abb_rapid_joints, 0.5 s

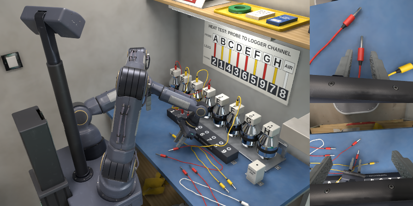R joints -49 20 5 94 -14 82 57, 307 32 346, 0 0 -100, 0 100 0, 110. L joints -11 82 30 50 -40 99 24, 476 -11 48, -51 19 -84, 35 94 0, 32. Torso joints 512. Base. Camera -215 -931 1030, 44 72 -54, 83 -55 -5
T_ROB_R: MoveAbsJ [-48.7,20.2,4.8,94.1,-13.6,82.4,57.2], vmax, fine, tool0;
T_ROB_R: g_MoveTo 110.0;
T_ROB_L: MoveAbsJ [-11.0,81.9,29.6,50.4,-39.5,98.6,24.5], vmax, fine, tool0;
T_ROB_L: g_MoveTo 31.5;
Set_torso [512.4];
Set_base [0.0,0.0,0.0];

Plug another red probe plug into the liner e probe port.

T_ROB_L: MoveAbsJ [-9.2,80.9,28.8,57.1,-41.3,89.4,26.6], vmax, fine, tool0;
T_ROB_L: g_MoveTo 24.5;
